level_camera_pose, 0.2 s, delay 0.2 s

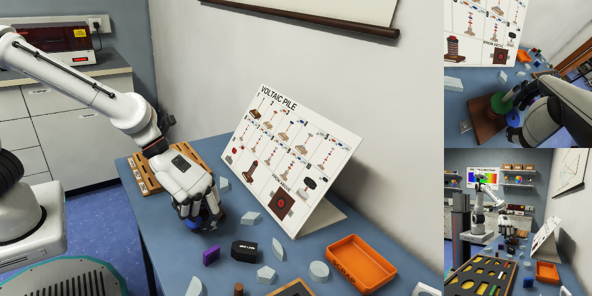R -61 529 540, 1 100 0, 89 -1 -46, 52, tips 21 31 177, 34 103 178, 9 104 178, -14 60 82, -31 58 75. Camera 576, 1 52 86, 100 -2 0
R485632385501600500589499454052t500500500i500500500m500500500r500500500l500500500

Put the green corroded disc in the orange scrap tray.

R485613385500600500589499454063t500493500i500506500m500505500r500499509l501499507
